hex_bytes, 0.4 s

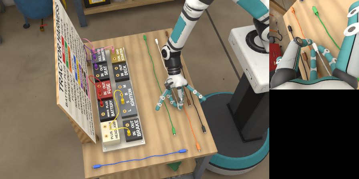R 154 1150 661, 14 71 -69, -15 70 70, 22, tips 0 -22 148, 110 -35 131, 14 13 146, -12 12 146, -111 -36 131. Base. Camera 1171, -4 84 55, 100 5 0

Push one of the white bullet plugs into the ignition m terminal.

7FB7FD7FF800800800CBF8008557DD7F87FF80F7CF83D80780D83280F800800800800800800
